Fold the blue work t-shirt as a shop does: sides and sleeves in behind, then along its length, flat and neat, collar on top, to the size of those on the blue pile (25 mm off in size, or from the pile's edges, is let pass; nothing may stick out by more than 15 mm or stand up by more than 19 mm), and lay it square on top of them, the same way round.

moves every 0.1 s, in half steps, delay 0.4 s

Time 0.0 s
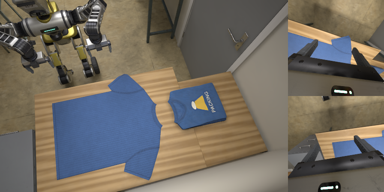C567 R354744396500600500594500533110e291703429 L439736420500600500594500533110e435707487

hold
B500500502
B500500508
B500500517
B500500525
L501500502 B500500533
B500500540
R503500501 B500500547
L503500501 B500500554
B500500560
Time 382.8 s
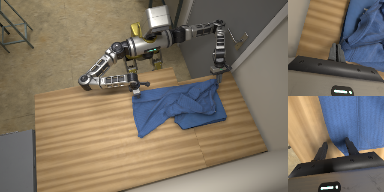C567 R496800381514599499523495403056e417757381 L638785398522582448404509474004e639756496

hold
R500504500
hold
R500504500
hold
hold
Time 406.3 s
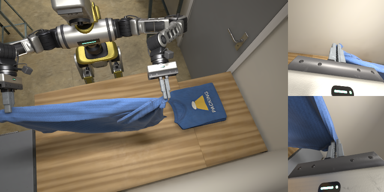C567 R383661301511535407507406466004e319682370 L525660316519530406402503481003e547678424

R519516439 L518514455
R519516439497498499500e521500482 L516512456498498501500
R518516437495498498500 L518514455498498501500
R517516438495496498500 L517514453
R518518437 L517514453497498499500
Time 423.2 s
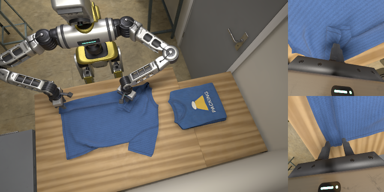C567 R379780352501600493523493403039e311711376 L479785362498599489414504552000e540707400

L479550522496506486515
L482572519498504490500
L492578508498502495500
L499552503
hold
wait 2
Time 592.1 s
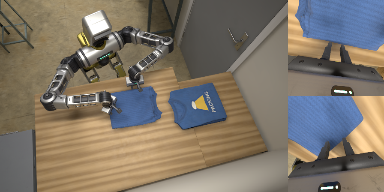C567 R455787347506600501465503406041e380732340 L491786387499600501402500481028e541737439

R492504526500480500500 L503504501
R493504523500482500496 L500504500500500500497
R494504520499482498500 L500504500
R495504518499484498500 L498504501
R496506515498486501500e503494501 L500504500
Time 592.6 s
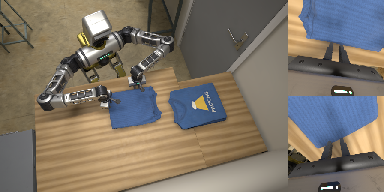C567 R450787356506600502494503400026e376733341 L494787387499600501402499481020e543738440

R496506515498486501495 L500504500
R495506513500488500500 L500504500
R495506513500490500500 L500506500499500498497
R498506510500492500500 L500506500
R498506510500492500497 L500504500500500500500
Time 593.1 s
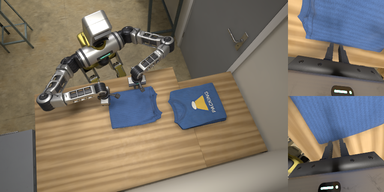C567 R448789361506600502508502400022e375733341 L494788387499600501402499481017e543738440

R498506510500492500500 L500504500
R499504507500494500500
R500502504500496500500 L500502500
hold
R500500500
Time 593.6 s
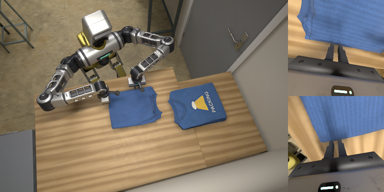C567 R447790365506600502518501402014e375734340 L494790387500600501402500481014e543739440

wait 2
R499506498 L500506500
R501510497 L500512500
R503516497 L500516500
R503518497 L500518500
R503520497 L500520500
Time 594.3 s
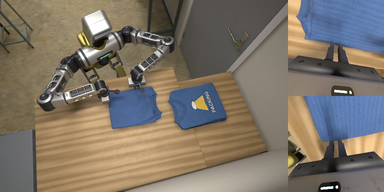C567 R447791365506600502521501402014e376734340 L494790387500600501402500481014e543739440

R503520497499500498500 L500520500
R503520497 L500520500500498500500
R503518497 L500520500
R503516497 L500516500
R501514497 L498512501
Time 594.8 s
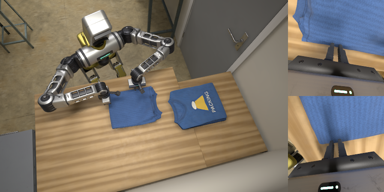C567 R448796365506600502521501402014e376737339 L494795387500600501402500481014e543741440

L498508501
L500504500
hold
R502502499
hold
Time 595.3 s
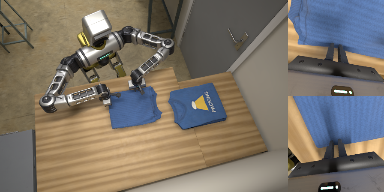C567 R448800364507600502521501402014e377738339 L494799387500600501402500480014e544743440

L500504500
R500504500
R500506500 L500504500
R500504500500502500514 L500506500499500498514
R500504500
L500504500
R500506500 L500506500
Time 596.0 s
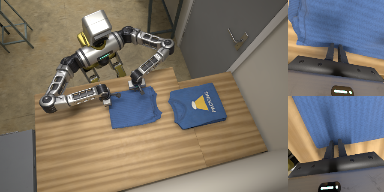C567 R449800364507600502521500402014e377739339 L494800387500600500402500480014e544744440

hold
hold
R501506502500500500514 L500506500501500502514
hold
hold
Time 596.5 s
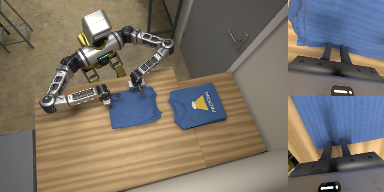C567 R449801364507600502520500402028e377739339 L494800387501600500402501480028e544744440

R498506501 L498506501
hold
hold
R500506500501500502514 L500506500500500500515
hold
hold
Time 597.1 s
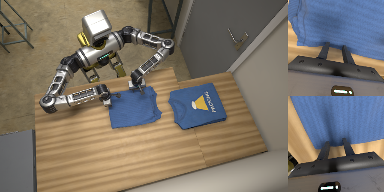C567 R449801364508600502520500402042e377739339 L494800387500600500402500480041e544744440

R499506503
R499508503500498500514 L498506501502500499514
hold
R497506503501500502514 L500504500502500499514
R497508503 L500506500
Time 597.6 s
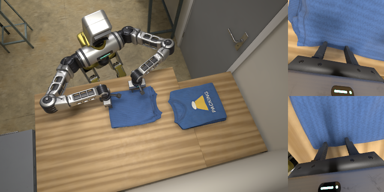C567 R449801363507600502520500402055e377739339 L494800387500600499402500480055e544744440

R499508503500500500515 L500506500500500500515
hold
R498508501501500502515 L500506500501500502514
hold
L500508500
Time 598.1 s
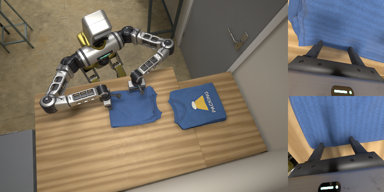C567 R449801363507600502520500402094e377739339 L494800387500600500402500480095e544744440

L500508500502500499500
hold
hold
R500498500 L500498500
R500490500 L500490500
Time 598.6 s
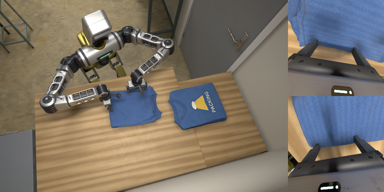C567 R449801364508600502520500402109e377739339 L494801387500600500402500480110e544744440

R500482500 L500482500
R500476500 L500474500
R500472500 L500472500
R500472500 L500472500
R500472500 L500472500
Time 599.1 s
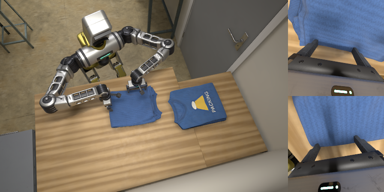C567 R449799364507600502520501402110e377738339 L494798387500600500402500480110e543743440

R500472500 L500472500
R500474500 L500474500
R500476500498502501500 L500476500
R499478498498506501500 L499478498498498501500
R497478497500510500495 L499478498497498499495
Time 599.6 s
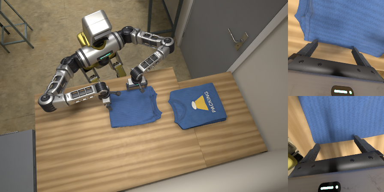C567 R449792364507600502520501402110e376736340 L494791387500600500402500480110e543740440

R496476495500514500500 L500476500497498499500
R493476494499520503495 L498478501497496499492
R493480494499524503500 L499480498496496500500
R492482492498528501495 L499482498493496499495
R490482491498530501500e491482508 L499482498493494499500
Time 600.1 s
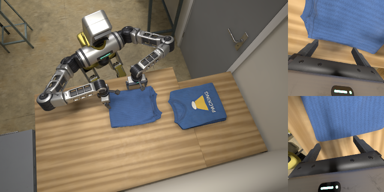C567 R448785363507600501513500401105e376732341 L494784387500600499402500479105e542736441

R489484490496532502494 L499484498493494499494
R491486489496534502500 L499486498493494499500
R489488490498536501495 L497490499493494499494
R489490490498536501500 L497492499493494499500
R489492490496534502495 L499492498495494498496
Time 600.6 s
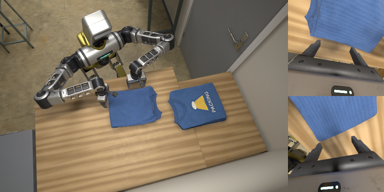C567 R446780361505600498489499401089e374729342 L494779387501600494403500475089e542734442

R490494491496532502500 L500494500496494500500
R490496491498530501496 L498496501494496501496
R491498493497526499500 L499498498493496499500
R493498494497522499500 L499498498495496498500
R496498495498514501500
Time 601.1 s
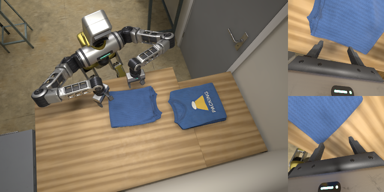C567 R443777358503600494458496410079e372727344 L493777386503599488405499469079e542732443

hold
hold
hold
B500500502
B500500507
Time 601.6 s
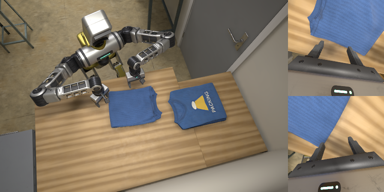C567 R441776357502600491441494420075e370726344 L493776386504599484406499466075e543732444

B499500515
B499500523
B499500531
B498500538
R503500501 B498500545
L501500502 B497500551
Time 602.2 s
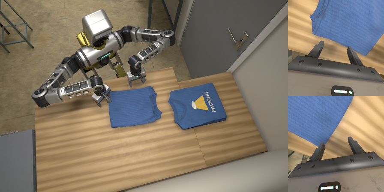C567 R444776357502600491443494418075e373726343 L495776389505599484407499463075e543732447

B497500557
B497500563
B497500568
B497499572
L501500502500498500500 B497499575
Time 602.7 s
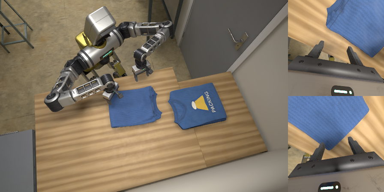C567 R459776363503600492458494410075e390726337 L504776402507599485414499449075e542732466

B496500578
B496500581
B496500582
B496500582
B496500582
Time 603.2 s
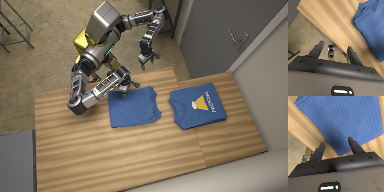C567 R481776376505600493484494402075e420726333 L514776426511599488432499427075e533732497

B496499582
B497499580
B497500577
B497500574
B496500571
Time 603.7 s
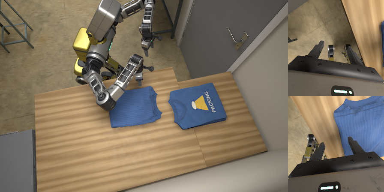C567 R500776399507600495515494401075e455726339 L516776457515599492458499409075e512732530

B497500566
B497500560
B497500555
L499500498 B498500549
B498500542
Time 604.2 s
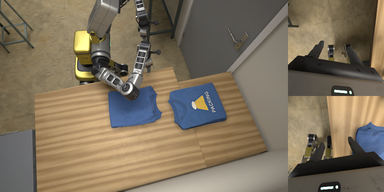C567 R511776426508600497544494411075e490726357 L509776485517599496488499401075e480732556

L501500497 B498500535
R499500498 B499500527
B499500520
L502500499500502500500 B500500512
R499500498
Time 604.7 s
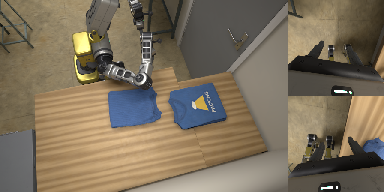C567 R514776441508600499558494419075e503726369 L502776499517599499504499400075e463732564

B507500500
B517500500
B529500501
B539500501
B548500501
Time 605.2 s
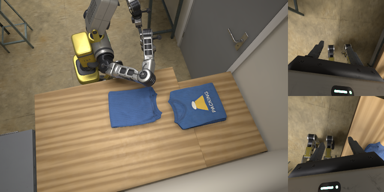C567 R515776446509600499563494422075e509726374 L499776503517599500508499400075e456732566

B555500501
B560500501
B564500501
B566500501
B565500501
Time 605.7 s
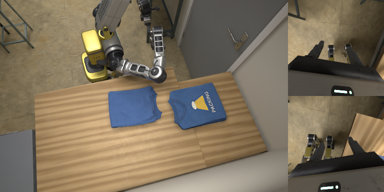C567 R533776453509600499563494422075e525726380 L518776510517599500509499400075e471732572

B562500501
B557500501
R500500500 B550500501
B542500501
B533500500
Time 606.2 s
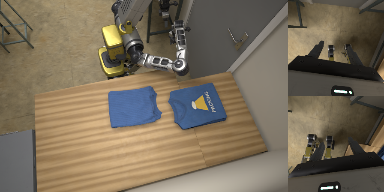C567 R566776465509600499563494423075e558726392 L551776523517599500509499400075e504732584

B523500500
B511500500
B503500498
B500500493
B501500486
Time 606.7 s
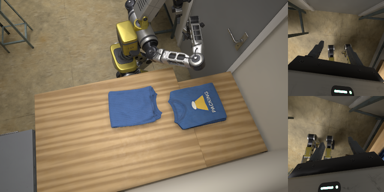C567 R589776474508600499563494423075e582726402 L573776531517599500509498400075e528732593

B502500479
L502500499 B503500472
B504500465
B505500458
R499500498 B506500452
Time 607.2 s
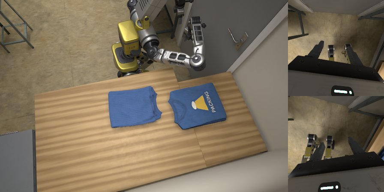C567 R590776471509600499560494420075e582726399 L577776529517599499505499400075e535732593

B506499446
L499500498 B506499441
B506500436
B507500432
R500500500 B507500428
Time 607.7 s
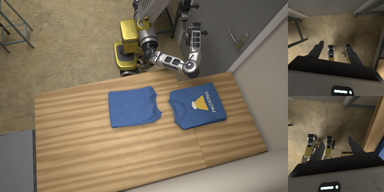C567 R590776457508600498548494413075e573726389 L585776517517599497491499400075e550732587

B508499425
R499500498500502500500 B508499422
B508499419
B508500418
B509500417
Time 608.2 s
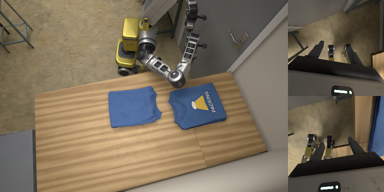C567 R583776434508600496524494403075e551726373 L594776493515599493466499406075e578732571

B509499417
B508499417
L499500498 B508499417
B508500419
B508500421
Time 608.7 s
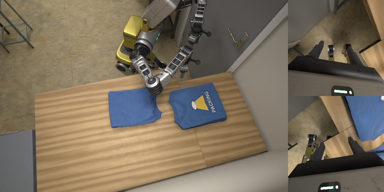C567 R569776410506600494492494400075e519726362 L597776463512599489439499421075e605732542

B508499424
B508499427
B507499431
B506500436
B506500441
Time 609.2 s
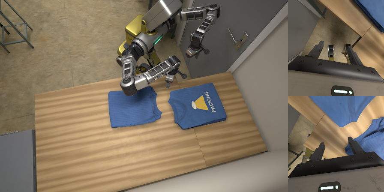C567 R545776390503600492460494409075e479726362 L589776430508599485416499446075e624732498

B506500445
R502500499 B505500451
L501500502 B504500457
B503500464
B503500470
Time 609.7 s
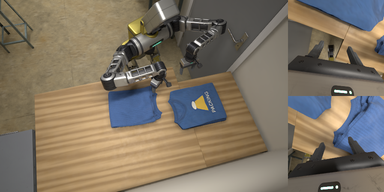C567 R526776382502600491441494420075e458726368 L578776411504599484406499466075e628732472

B503500477
R503500501500498500500 B502500484
L503500501 B501500492
hold
hold
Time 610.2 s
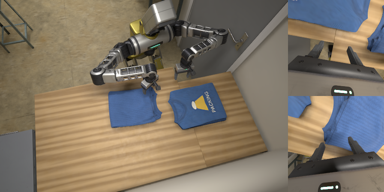C567 R513776379500600491429494430075e441726377 L569776400502599483402499480075e626732451

hold
hold
R505500482498506501500 L496500500
R513500466497512499500 L493500499498500501500
R518502455497516499500 L488500497496500500500
R520502450495518498500 L483502496496500500500
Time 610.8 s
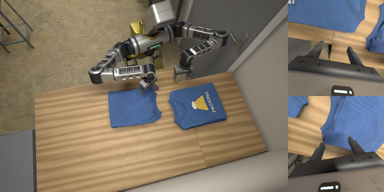C567 R512776379500600491429494430075e440726377 L568776399502599483402499482075e626732449

R522502445495520498500 L478502494494498501500
R524502444495522498500 L473502492494498501500
R524504444495522498500 L466502493494500501500
R522504445492522497500 L461504491494500501500
R521504449492520497500 L457506491495498502500
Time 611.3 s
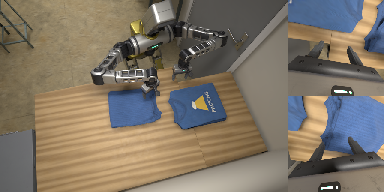C567 R516776369500599489421493439075e444726376 L566776399502598481402498482075e625731448

R520506456492518497500e524494496 L453506488495498502500
R520508461493516499500 L449508487494498501500
R518508466492514497500 L442510486494498501500
R516514471494514496500 L436514482495498502500
R514516472495514498500 L433516481495500502500
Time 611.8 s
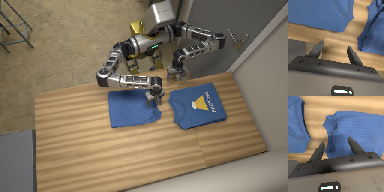C567 R522777354499599484410492456075e451727373 L556777397501597475402496481075e620730442

R514518477493510499500 L433518481494500501500
R512520482493508499500 L431520482495498502500
R510520487495508498500 L433518481495498502500
R509518490496506500500 L437518482495498502500
R508514494496504500500 L445516485
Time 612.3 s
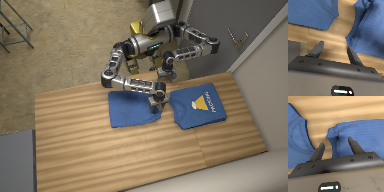C567 R527781345498598478405492471075e458727372 L538781392501595470402494480075e605729429

R505512496 L455514487496500502500
R502508499499502498500 L473508492
R500504500 L490502498498500501500
hold
hold
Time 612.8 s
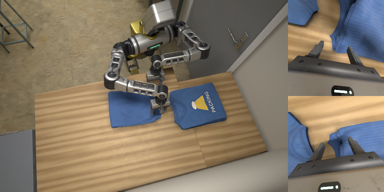C567 R530786342498596473403491477075e460729371 L521786387500594466403492478075e590730422

R493504499500502500500 L496502500500502500497
R488506497500504500500 L490506498500504500493
R483510496500506500500 L488510497500506500500
R481512497500506500500 L488510497500506500497
R483512496499506498500 L488512499500506500500
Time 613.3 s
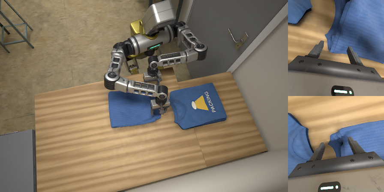C567 R530787341498596473403492478075e460729371 L519786386500594465403491478074e589730422

R485514496499506498500 L488514499500506500500
R488518497 L493518499500504500500
R493518499500502500500 L496518500500502500500
R497520499 L498520501
R500520500 L500520500
